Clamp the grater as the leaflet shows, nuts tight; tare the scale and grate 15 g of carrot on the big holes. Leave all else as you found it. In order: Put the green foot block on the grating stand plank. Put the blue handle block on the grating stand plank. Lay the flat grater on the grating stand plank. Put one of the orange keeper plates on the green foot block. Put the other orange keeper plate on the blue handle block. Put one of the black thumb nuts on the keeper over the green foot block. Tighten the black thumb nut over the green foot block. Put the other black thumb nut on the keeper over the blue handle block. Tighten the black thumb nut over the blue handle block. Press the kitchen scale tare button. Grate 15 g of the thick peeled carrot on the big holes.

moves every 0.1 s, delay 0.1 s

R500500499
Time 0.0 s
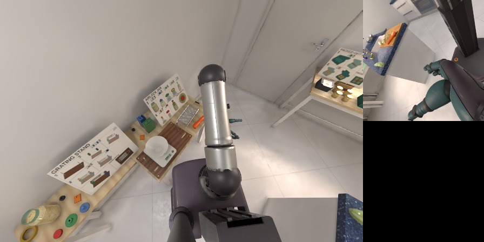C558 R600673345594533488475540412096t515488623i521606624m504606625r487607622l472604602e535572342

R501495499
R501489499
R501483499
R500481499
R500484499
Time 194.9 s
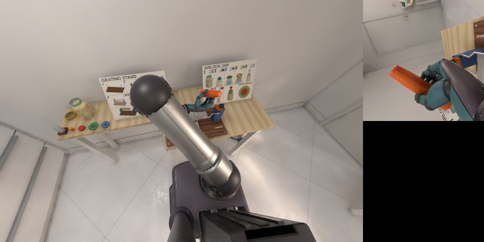C558 R542613364552443564582554481030t515524624i521568625m504568625r488570621l473570609e489552301

R478502498480485492500
R478504498481484491500
R479505498482484490500
R480507498482483489500
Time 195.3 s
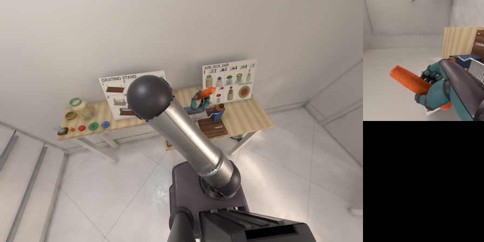C558 R533615364533457584590542486030t515524624i521568625m504568625r488570621l473570609e490547294

R481509498482483489500
R482511499482483489500
R484513499483483489500
R487516499485483488500
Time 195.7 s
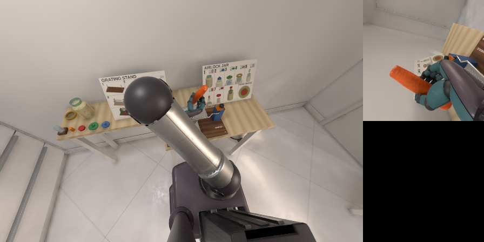C558 R527618365515470594595530494030t515523624i521568625m504568625r488570621l473570609e490546292

R490518499486482487500
R493521499487482486500
R497522499487481486500
R500522499487482486500
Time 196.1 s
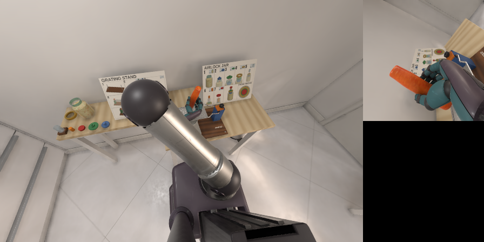C558 R523625365494484598598517509030t515523624i521568625m504568625r488570621l473570609e489547291

R503520499489484488500
R503516499491487491500
R503510498494492494500t501543480m501488496r500494499l501498500
hold
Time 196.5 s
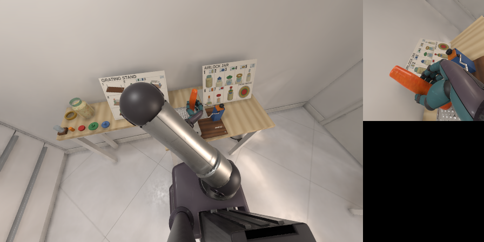C558 R522631365476497597597507524030t514523624i521568625m504568625r488570621l473570609e485551294

R502501499
hold
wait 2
R501499499
hold
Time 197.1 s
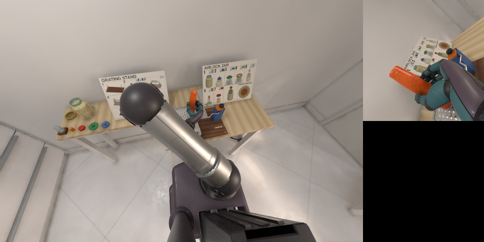C558 R522632365474499597596505526030t514523624i522568625m505569625r488570622l473571609e485552294

hold
Rt503543481l500498500
R502499499
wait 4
R501500499
R501503499
R501505499
R501507499
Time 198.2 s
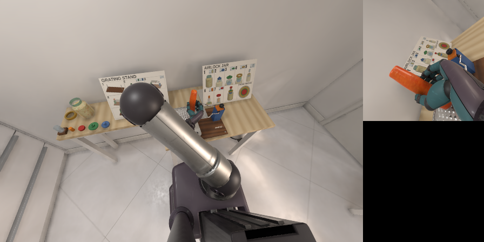C558 R523633365474499597596505526030t514523624i522568625m505569625r488570622l473571609e484553295

R501507499
R501507499
R501507499
R501499499
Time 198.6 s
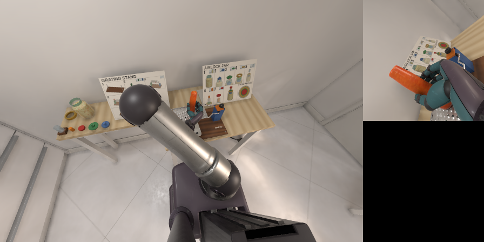C558 R523635365474499597596505526030t515523624i522568625m505568625r488570622l473571609e483555296

hold
hold
Rt503543480i498475490r500493498l499498500
hold
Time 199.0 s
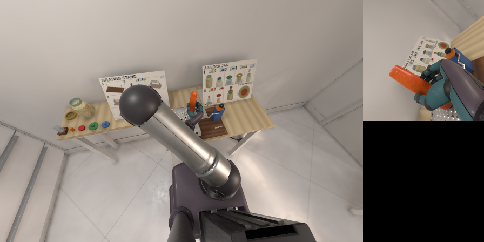C558 R523634365474499597596505526030t515523624i522568625m505568625r488570622l473570609e483554296

hold
R499502499
R493505498r501493498l500497500
R465506491
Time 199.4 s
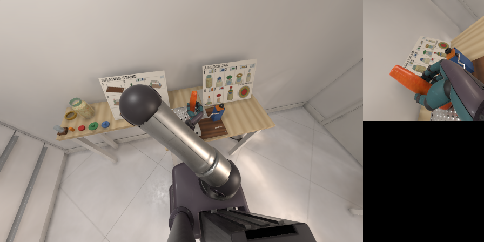C558 R523634365474499597596505526030t516524624i520568625m505568625r488570622l472570609e483554296

R437505485
R436499484
R462492489
R515491502
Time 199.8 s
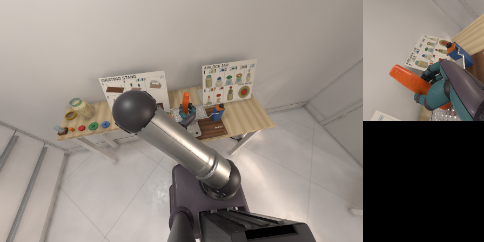C558 R508635362474499597596504526030t516524624i521568625m505568625r488570622l473570610e482552288

R558494513m499488496r500494498l501497499
R562503514
R537510507
R484511494e492508499
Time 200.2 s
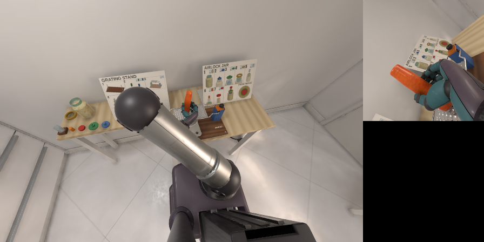C558 R518633364474499597596505526030t516524624i520568625m504568625r488569621l472568609e483552292

R445506485e493497479
R439499484t500543481l501499500
R462492489
R515491502
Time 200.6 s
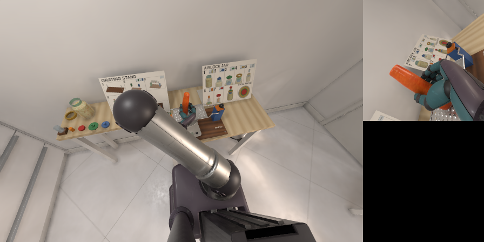C558 R510635362474498597596504526030t517524624i520569625m504568625r488569621l473569609e481553290

R557494513
R562503513
R536511506
R484511494
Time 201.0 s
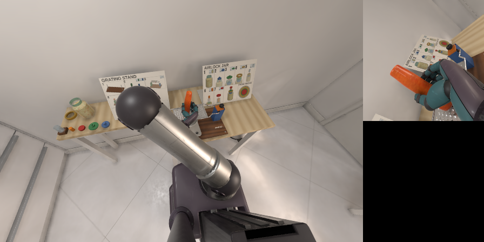C558 R518634364474499597596505526030t515524624i520568625m503568625r488569621l473569609e483552293

R444506485
R439499484i500475491r501495499l499498500
R461493489
R515491503e512490504
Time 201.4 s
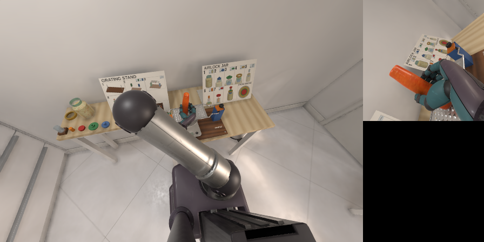C558 R509635362474498596596505526030t515524624i521568625m504568625r488570621l473570609e481554290

R557494513e512500526
R562503513
R536511506
R484511494
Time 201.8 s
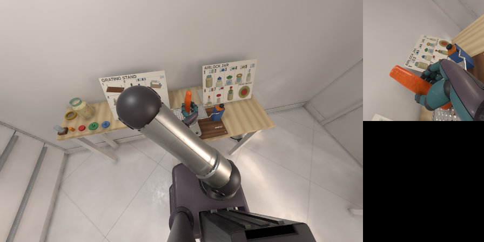C558 R518634364474499597596505526030t515524624i521568625m504568625r488570621l472570609e484552293

R444506485
R440499484
R462493490
R516491503
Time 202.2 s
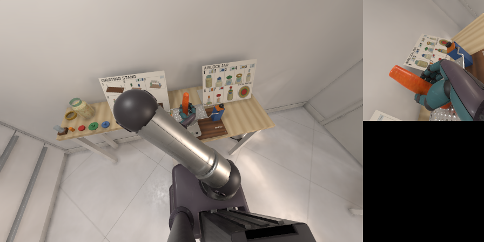C558 R508635362474499597596505526030t515524624i522568625m504569625r489570622l473571609e482553289

R557494513
R561503513
R536510506
R483510494m501487495r500494498e492508499
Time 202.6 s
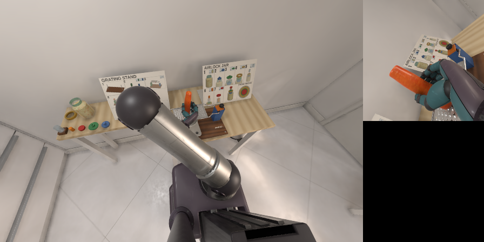C558 R518634364474499597596505526030t515524624i521568625m504568625r489570622l472571609e483553293

R444506485e493497478
R439499484
R462493489
R516490502
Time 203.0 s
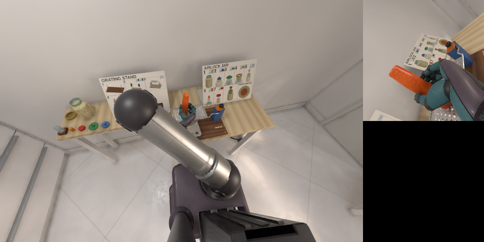C558 R509636362474499596596505526030t515523624i522568625m504568625r488570621l473570609e481554291

R558494513
R562503513
R535511506
R483511494
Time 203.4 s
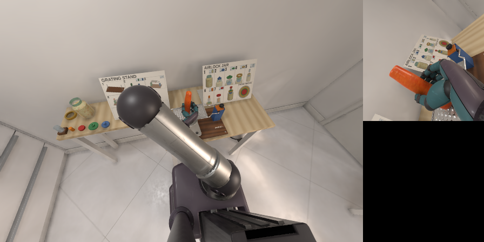C558 R518634364474499597596505526030t515523624i522568625m504568625r488570621l472570609e484553294

R444507485
R440506484
R457505488
hold
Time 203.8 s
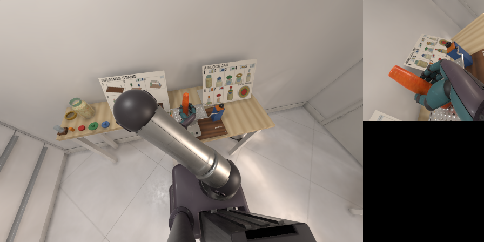C558 R508636362474498597597504526030t515524624i522568625m505569625r489571621l473572609e480554290

hold
hold
Rt504543481r500494499l500496500
hold
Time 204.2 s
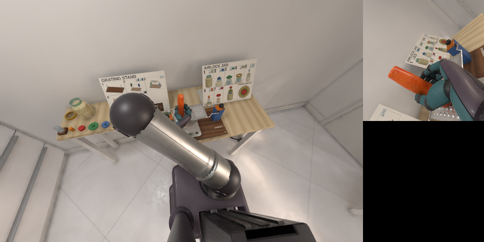C558 R506636361475498597597504525030t514524624i522568625m505569625r489572621l473572609e480554289

hold
R496498499
R501492501
R531491508e515490512
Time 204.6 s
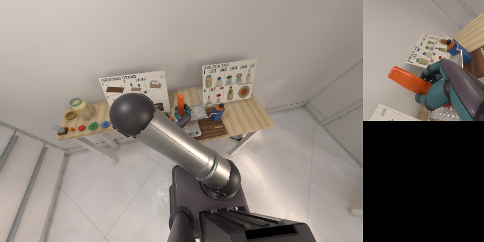C558 R505636361475498597597503525030t514524624i522568625m505569625r489572622l473573609e480554289

R563493515r500493498
R564502513
R537511506
R483511494
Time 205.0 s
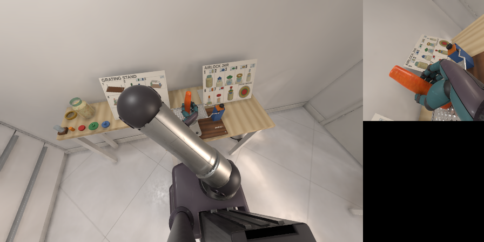C558 R518634364474499597596505526030t515524624i522568625m504568625r488570621l472571610e484553294

R444506485
R439499484
R464491489
R516489502t503543480l501497500
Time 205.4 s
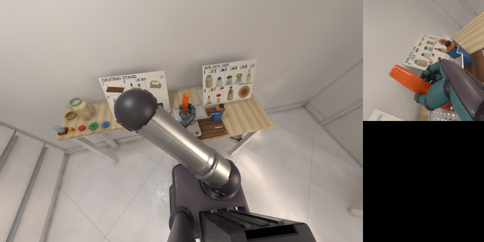C558 R509636362474499596596505526030t516523624i522568625m504568625r488570621l472570609e481554291

R558494513e511501526
R562503513
R536511506
R483511494
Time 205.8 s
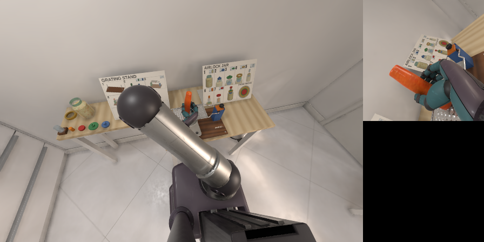C558 R518634364474499597596505526030t516523624i522568625m504568625r488570621l473570610e484553294

R443506485
R439499484
R463491489
R516489503
